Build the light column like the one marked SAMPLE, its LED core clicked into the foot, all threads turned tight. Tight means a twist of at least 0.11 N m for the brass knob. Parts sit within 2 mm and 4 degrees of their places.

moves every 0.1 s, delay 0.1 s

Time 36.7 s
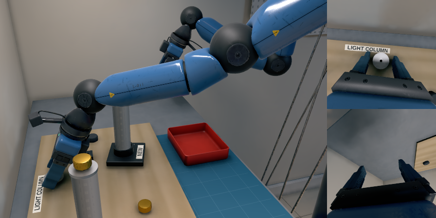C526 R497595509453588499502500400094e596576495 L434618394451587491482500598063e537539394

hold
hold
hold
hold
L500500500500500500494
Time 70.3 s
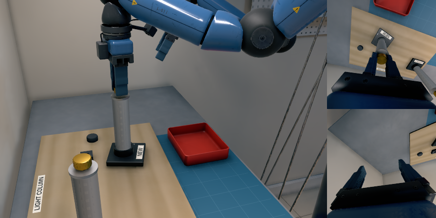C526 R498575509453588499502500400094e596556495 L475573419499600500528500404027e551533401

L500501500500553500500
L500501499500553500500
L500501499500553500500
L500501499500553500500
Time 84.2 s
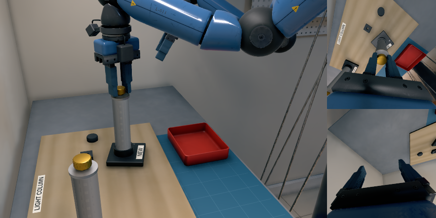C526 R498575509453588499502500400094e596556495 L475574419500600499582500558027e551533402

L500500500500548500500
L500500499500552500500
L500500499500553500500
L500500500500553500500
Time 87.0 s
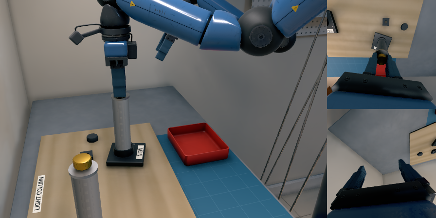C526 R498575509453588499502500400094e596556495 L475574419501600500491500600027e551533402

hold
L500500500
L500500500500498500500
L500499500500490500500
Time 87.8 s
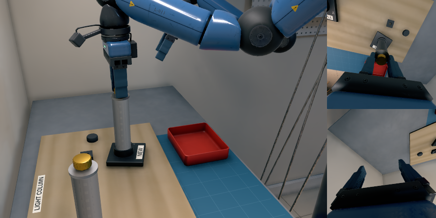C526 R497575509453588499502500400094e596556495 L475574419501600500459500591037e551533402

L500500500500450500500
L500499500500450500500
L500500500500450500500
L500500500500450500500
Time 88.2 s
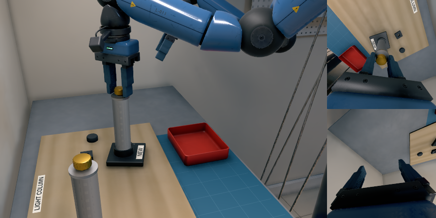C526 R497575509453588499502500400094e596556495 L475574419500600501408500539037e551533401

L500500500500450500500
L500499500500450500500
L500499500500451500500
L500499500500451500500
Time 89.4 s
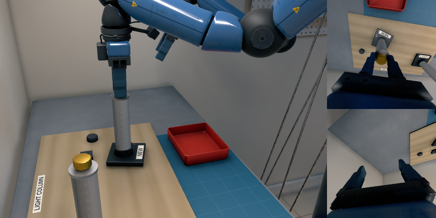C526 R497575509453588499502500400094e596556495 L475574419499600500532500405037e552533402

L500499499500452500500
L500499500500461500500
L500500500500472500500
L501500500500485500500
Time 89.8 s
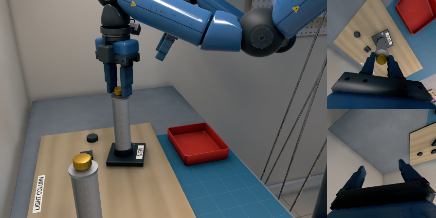C526 R497575509453588499502500400094e596556495 L475574419500600499585500448037e551533402

hold
hold
L500500500500501501463
hold
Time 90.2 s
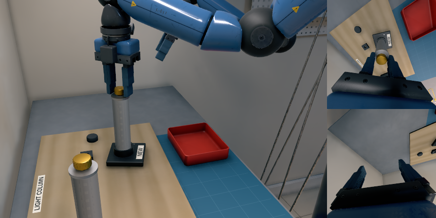C526 R497575509453588499502500400094e596556495 L475574419500600499592500460037e551533402

L500500500500500500500
hold
hold
hold
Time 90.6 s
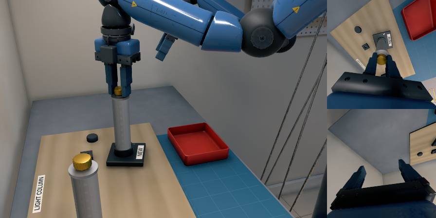C526 R497575509453588499502500400094e596556495 L475574419499600499591500459027e551533402

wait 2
L500499500500511500500
L500499500500523500500
L500499500500535500500
L500499500500545500500
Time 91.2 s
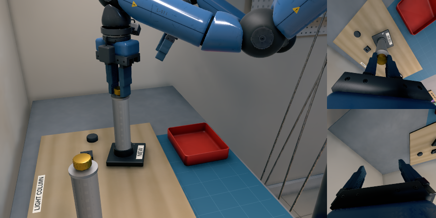C526 R497575509453588499502500400094e596556495 L475574419499600499579500439027e552533402

L500499500500549500500
L500499500500550500500
L500499500500550500500
L500499500500550500500
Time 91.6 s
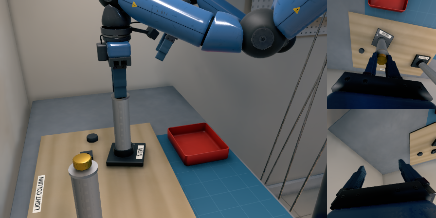C526 R497575509453588499502500400094e596556495 L475574419499600500516500401027e552534401

L500499500500550500500
L501499500500550500500
L501499500500551500500
L500499499500551500500
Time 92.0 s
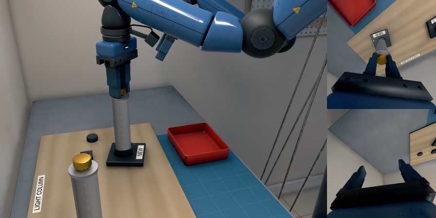C526 R497575509453588499502500400094e596556495 L475574419499600501443500418027e552534401

L500499499500550500500
L500499499499550500500
L500499499499550500500
L500499499500550500500
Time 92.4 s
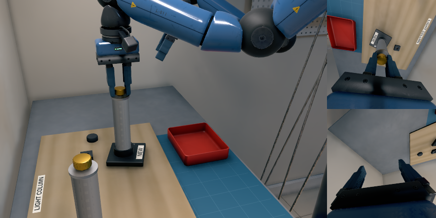C526 R498575509453588499502500400094e596556495 L475574419500600501402500481027e551533401

L500499499500550500500
L500499499500548501500
L500499500500540501500
L500499500500530500500
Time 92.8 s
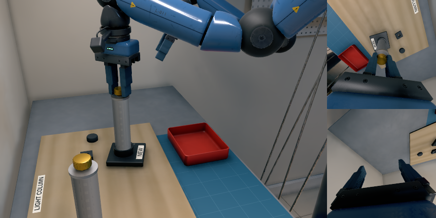C526 R497575509453588499502500400094e596556495 L476574419501600501415500552027e551533401

L499500500500523500500
L499501499500520500500
L500502499500519501500
L500503499500519501500
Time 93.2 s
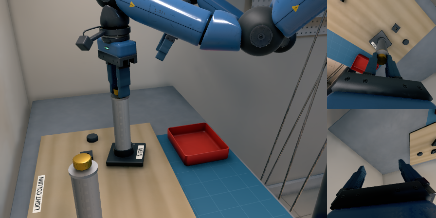C526 R498575509453588499502500400094e596556495 L475574419501600500435501576027e551533401

L499504499500519500500
L499505500500517500500
L499505500500515500500
L499505499500514500500
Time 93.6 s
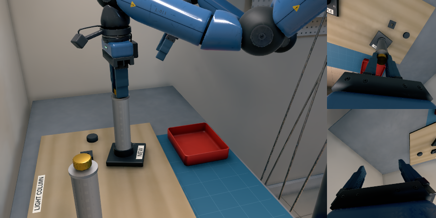C526 R498575509453588499502500400094e596556495 L476574419501600500461500592027e551533401

L499505499500512500500
L500505500500509500500
hold
L501505501500502499500
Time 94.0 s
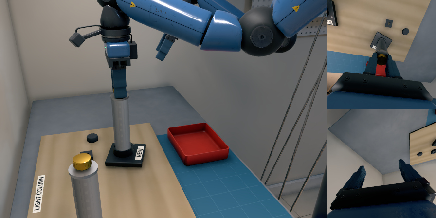C526 R498575509453588499502500400094e596556495 L475575419500600500475500597027e551533401

hold
hold
hold
R499500500 L499500500500500500500
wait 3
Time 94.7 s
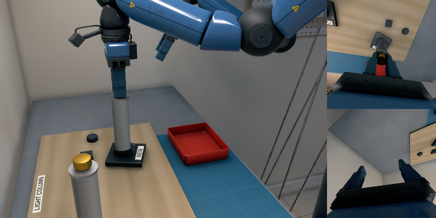C526 R498575509453588499502500400094e596556495 L475575419501600500475500597027e551533401

L500500500500500500500
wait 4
L500500500500500500519
hold
hold
hold
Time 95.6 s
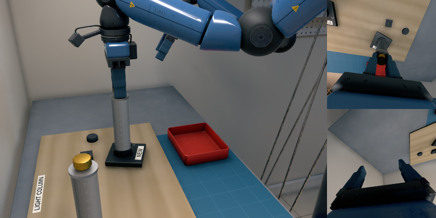C526 R498575509453588499502500400094e596556495 L475575419501600500475500597027e551533401

hold
hold
hold
hold
L501497500500501502500
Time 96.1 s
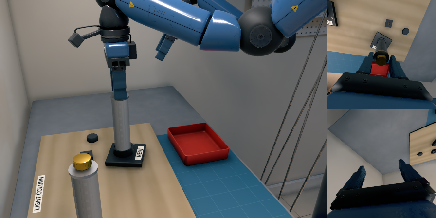C526 R497575509453588499502500400094e596556495 L475575419501600500475500597046e551533401

L501494500499501504500
L502489500498501507500
L504485498498500510500
L513483496497500513500
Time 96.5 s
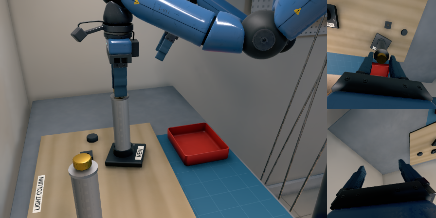C526 R497575509453588499502500400094e596556495 L475572419495600499476500597046e553535402

L523482493497500515500
L530482491497500516500
L534483490497499516500
L533485490498499514500
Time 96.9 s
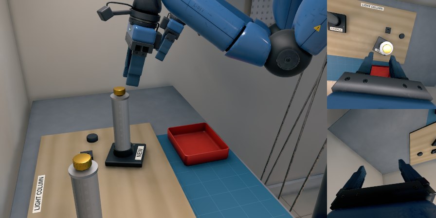C526 R497575509453588499502500400094e596556495 L484564416473596495476499597046e568545400

L529486492498500512500
L523489494498500510500
L517491495498500508500
L512494496499500506500
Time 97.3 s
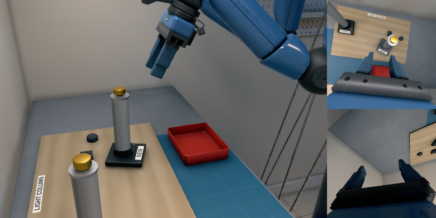C526 R498575509453588499502500400094e596556495 L497558413454589492476497597046e585552396

L507497498
L503499499500500501500
hold
L500500500
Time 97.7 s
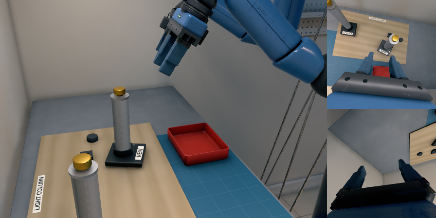C526 R498575509453588499502500400094e596556495 L501556412449586491476496597046e590553395

hold
hold
hold
hold
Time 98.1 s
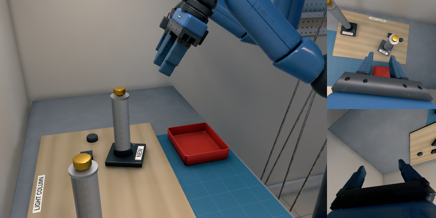C526 R497575509453588499502500400094e596556495 L501556412449586491476497597046e591553395

hold
hold
hold
hold
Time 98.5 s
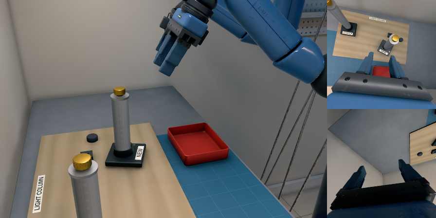C526 R497575509453588499502500400094e596556495 L501556412449586491476496597046e590553395

done
